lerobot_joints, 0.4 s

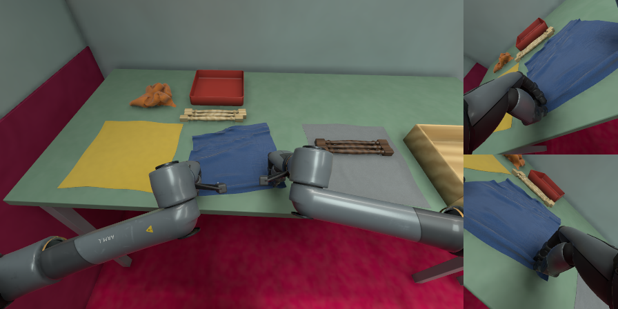R joints 33 63 -61 132 22 -71 73, 489 -122 17, 1 1 -100, 99 12 1, 0, tips 16 36 124, 24 49 124, 6 49 125, -13 48 121. L joints 22 47 -55 134 7 -91 77, 456 102 15, 1 -1 -100, -99 -12 -1, 4, tips 18 -39 121, 24 -57 123, 6 -60 123, -14 -58 121. Torso joints 585. Base. Head 0 49. Camera 126 0 537, 66 0 -75, 0 -100 0
{"right_j1.pos": 33.0, "right_j2.pos": 63.2, "right_j3.pos": -60.7, "right_j4.pos": 132.4, "right_j5.pos": 21.6, "right_j6.pos": -71.2, "right_j7.pos": 73.5, "right_grip.pos": 0, "right_thumb_x.pos": 16.2, "right_thumb_y.pos": 35.8, "right_thumb_z.pos": 124.5, "right_index_x.pos": 23.6, "right_index_y.pos": 48.6, "right_index_z.pos": 124.2, "right_middle_x.pos": 5.6, "right_middle_y.pos": 49.0, "right_middle_z.pos": 124.6, "right_ring_x.pos": -12.6, "right_ring_y.pos": 47.7, "right_ring_z.pos": 121.2, "left_j1.pos": 21.5, "left_j2.pos": 46.9, "left_j3.pos": -55.2, "left_j4.pos": 133.5, "left_j5.pos": 7.2, "left_j6.pos": -91.3, "left_j7.pos": 77.3, "left_grip.pos": 4, "left_thumb_x.pos": 17.6, "left_thumb_y.pos": -38.7, "left_thumb_z.pos": 121.5, "left_index_x.pos": 24.4, "left_index_y.pos": -57.0, "left_index_z.pos": 122.8, "left_middle_x.pos": 5.6, "left_middle_y.pos": -60.3, "left_middle_z.pos": 123.2, "left_ring_x.pos": -13.5, "left_ring_y.pos": -57.7, "left_ring_z.pos": 120.7, "t1.pos": 584.6, "forward.pos": 0.0, "left.pos": 0.0, "turn_left.pos": 0.0, "pan.pos": 0.1, "tilt.pos": 48.7}

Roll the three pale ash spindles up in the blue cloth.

{"right_j1.pos": 33.0, "right_j2.pos": 62.8, "right_j3.pos": -60.9, "right_j4.pos": 131.5, "right_j5.pos": 21.4, "right_j6.pos": -70.9, "right_j7.pos": 73.3, "right_grip.pos": 0, "right_thumb_x.pos": 18.2, "right_thumb_y.pos": 52.0, "right_thumb_z.pos": 119.6, "right_index_x.pos": 22.7, "right_index_y.pos": 41.3, "right_index_z.pos": 121.5, "right_middle_x.pos": 5.6, "right_middle_y.pos": 45.7, "right_middle_z.pos": 123.3, "right_ring_x.pos": -13.2, "right_ring_y.pos": 47.5, "right_ring_z.pos": 121.2, "left_j1.pos": 21.7, "left_j2.pos": 46.8, "left_j3.pos": -55.2, "left_j4.pos": 132.8, "left_j5.pos": 7.4, "left_j6.pos": -91.0, "left_j7.pos": 77.1, "left_grip.pos": 0, "left_thumb_x.pos": 17.4, "left_thumb_y.pos": -41.8, "left_thumb_z.pos": 120.5, "left_index_x.pos": 24.5, "left_index_y.pos": -56.1, "left_index_z.pos": 122.7, "left_middle_x.pos": 5.6, "left_middle_y.pos": -59.3, "left_middle_z.pos": 123.2, "left_ring_x.pos": -13.5, "left_ring_y.pos": -55.7, "left_ring_z.pos": 120.7, "t1.pos": 584.2, "forward.pos": 0.0, "left.pos": 0.0, "turn_left.pos": 0.0, "pan.pos": 0.2, "tilt.pos": 48.6}
